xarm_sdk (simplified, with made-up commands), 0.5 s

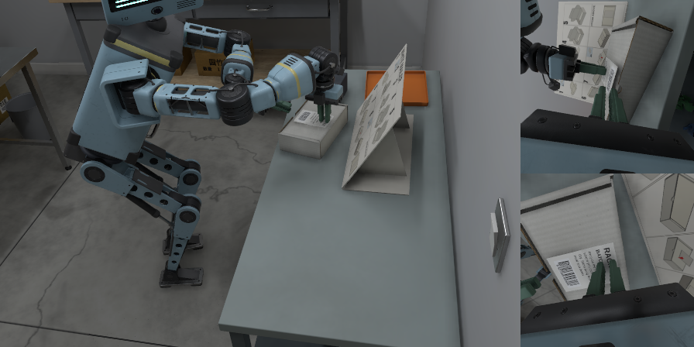R 651 -268 880, 0 1 -100, 83 -55 0, 10. L 538 -192 891, 82 -53 -21, -18 12 -98, 8. Base. Camera 419 -1700 1832, 0 78 -62, 99 -8 -10
right.set_servo_cartesian([651.1, -268.4, 879.6, -179.8, -0.8, 56.3])
right.set_gripper_position(76)
left.set_servo_cartesian([538.3, -192.0, 890.9, -102.4, 0.1, -123.2])
left.set_gripper_position(63)
base.move(0.0, 0.0, 0.0)

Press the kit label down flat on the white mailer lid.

right.set_servo_cartesian([623.0, -250.5, 888.9, -179.2, -0.7, 56.4])
right.set_gripper_position(77)
left.set_servo_cartesian([506.5, -172.3, 921.4, -104.8, 0.1, -123.3])
left.set_gripper_position(70)
base.move(0.2, 0.1, 0.0)
